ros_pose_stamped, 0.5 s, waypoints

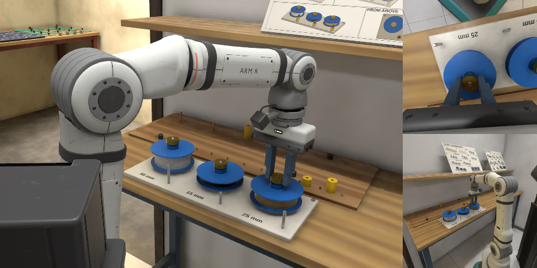R 266 -353 68, 0 0 -100, 71 70 0, 30. Base. Camera -397 -123 438, 92 -9 -38, -9 -100 3
pose: {position: {x: 0.2656, y: -0.3534, z: 0.0677}, orientation: {x: -0.386, y: -0.923, z: -0.002, w: 0.001}}
gripper: {position: 0.0300}
base: {forward: 0.0000, left: 0.0000, turn_left: 0.000}

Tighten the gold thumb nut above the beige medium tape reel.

pose: {position: {x: 0.2656, y: -0.3534, z: 0.0685}, orientation: {x: -0.405, y: -0.914, z: -0.001, w: 0.001}}
gripper: {position: 0.0449}
base: {forward: 0.0003, left: 0.0000, turn_left: 0.000}
